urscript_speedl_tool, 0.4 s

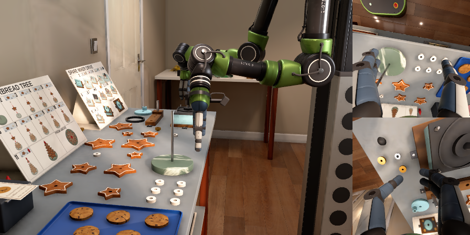R 52 345 1802, 0 100 -1, -33 -1 -94, 34, tips 0 -26 145, 12 25 147, -12 25 147. L 69 319 1005, 0 100 0, -8 0 -100, 126, tips 0 75 145, 12 -74 147, -12 -74 147. Base. Camera 1302, 0 25 97, 100 -1 0

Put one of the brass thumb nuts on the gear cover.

speedl(in_tool([-0.017, -0.037, 0.076, 0.01, 0.01, 0.00]), a=5) # right
rq_move(187) # right
set_thumb([0.000, 0.000, 0.000]) # right
set_index([0.000, 0.000, 0.000]) # right
set_middle([0.000, 0.000, 0.000]) # right
speedl(in_tool([-0.001, -0.001, 0.000, 0.00, 0.00, 0.00]), a=5) # left
rq_move(0) # left
set_thumb([0.000, 0.000, 0.000]) # left
set_index([0.000, 0.000, 0.000]) # left
set_middle([0.000, 0.000, 0.000]) # left
set_base([0.000, 0.000, 0.000])
